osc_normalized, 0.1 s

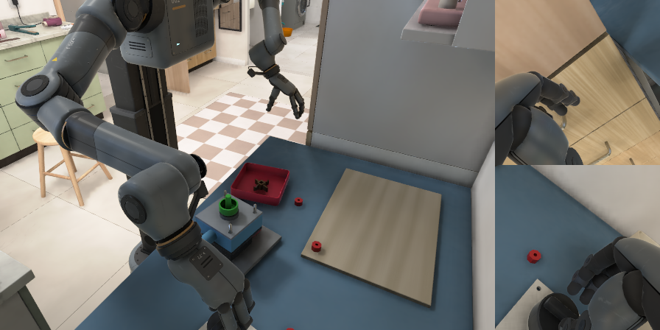R 560 -594 92, 0 0 -100, 99 -16 0, 26, tips 16 26 123, 25 68 124, 6 68 124, -14 68 121. L 344 235 46, 1 0 -100, -100 0 -1, 96, tips 17 13 122, 29 -106 123, 6 -107 125, -18 -107 121. Camera 727 -861 580, -36 75 -56, 90 44 1

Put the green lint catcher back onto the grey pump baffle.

[0.000, 0.001, -0.037, 0.000, 0.000, 0.000, 0.46, 0.000, 0.000, 0.000, 0.000, 0.000, 0.000, 0.000, 0.000, 0.000, 0.000, 0.000, 0.000, 0.000, 0.000, 0.000, 0.000, 0.000, 0.000, -1.00, 0.000, 0.000, 0.000, 0.000, 0.000, 0.000, 0.000, 0.000, 0.000, 0.000, 0.000, 0.000]
